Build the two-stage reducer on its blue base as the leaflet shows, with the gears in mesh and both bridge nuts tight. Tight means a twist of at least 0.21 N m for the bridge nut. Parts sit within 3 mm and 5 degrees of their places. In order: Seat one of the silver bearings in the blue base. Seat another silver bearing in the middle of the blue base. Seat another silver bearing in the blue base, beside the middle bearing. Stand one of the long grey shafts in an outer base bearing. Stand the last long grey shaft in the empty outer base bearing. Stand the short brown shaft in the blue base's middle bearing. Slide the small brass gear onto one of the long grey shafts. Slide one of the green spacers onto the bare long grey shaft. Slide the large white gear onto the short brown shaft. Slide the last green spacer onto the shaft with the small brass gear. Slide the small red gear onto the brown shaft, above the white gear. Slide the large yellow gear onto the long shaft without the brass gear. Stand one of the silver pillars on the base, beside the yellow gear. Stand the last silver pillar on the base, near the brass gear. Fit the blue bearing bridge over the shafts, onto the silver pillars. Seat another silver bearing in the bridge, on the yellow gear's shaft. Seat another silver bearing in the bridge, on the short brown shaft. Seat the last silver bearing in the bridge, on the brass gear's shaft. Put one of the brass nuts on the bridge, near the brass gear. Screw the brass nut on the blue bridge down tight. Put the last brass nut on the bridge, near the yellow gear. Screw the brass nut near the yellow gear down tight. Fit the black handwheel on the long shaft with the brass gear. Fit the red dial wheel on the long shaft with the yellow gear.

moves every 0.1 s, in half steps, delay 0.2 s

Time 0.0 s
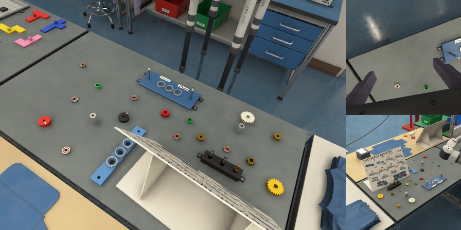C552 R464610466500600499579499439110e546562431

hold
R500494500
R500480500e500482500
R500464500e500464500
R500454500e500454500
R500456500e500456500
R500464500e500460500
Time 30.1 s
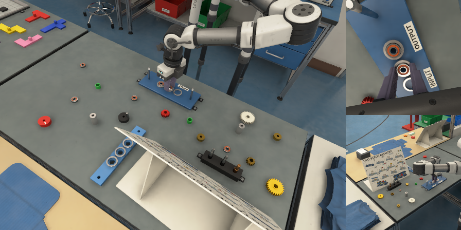C552 R512661409500600500568500574024e596574393

R500500500500500500512
hold
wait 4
R500496498
R501476496500498500500
R506460482500494500514
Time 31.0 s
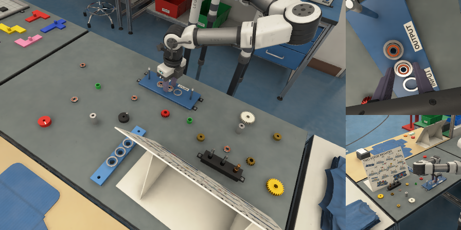C552 R512661409500600500568500574036e596574393

R521462448500484500500
R534474414500474500500
R540488398500468500500
R542496396500464500500
R544500396500460500500
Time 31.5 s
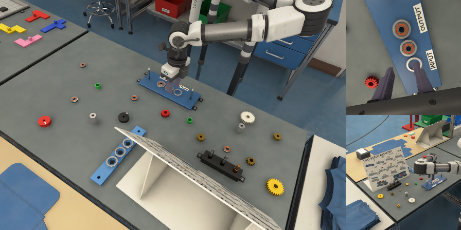C552 R516653398500600500559500581037e602568396

R546500397500456500500
R552500402500456500500
R559500409500456500500
R569502417500456500500
R579502423498456500500e530508522
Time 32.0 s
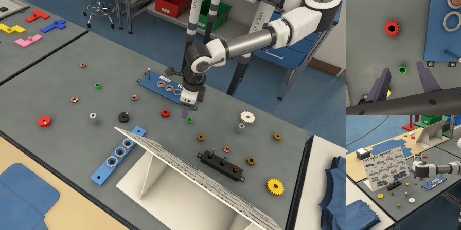C552 R527653373500600500528500596050e609569401

R586502429498458498500e530512522
R592504434500462498500e525508519
R592510436500466500500
R583520442500472500500
R553530463500482500500
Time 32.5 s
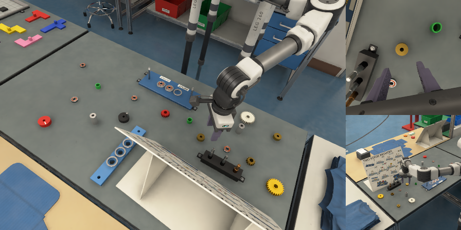C552 R550653350500600500485500599050e616571406

R523534484498492498500
R507522496498498498500
R500508500
hold
R498500500500500500500
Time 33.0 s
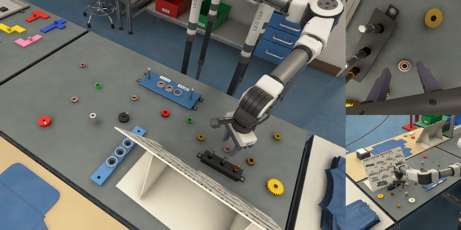C552 R563660341500600500470500595050e618575407

R500500500500500500488
R500504500
R500510502
R499512504
R499510504
R500510502
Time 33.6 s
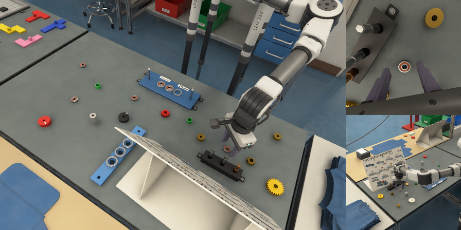C552 R563660341500600500470500595050e618575407

R502512500
R502512498
R500512500
R498512500
R498512500
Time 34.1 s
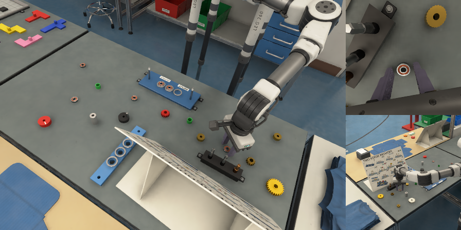C552 R563664342500600500470500595038e618577407

R500500500
hold
hold
hold
hold
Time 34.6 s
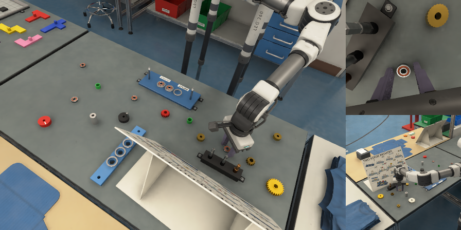C552 R563665342500600500470500595038e618577407

hold
R500496500500500500462
R500492500
hold
hold
hold
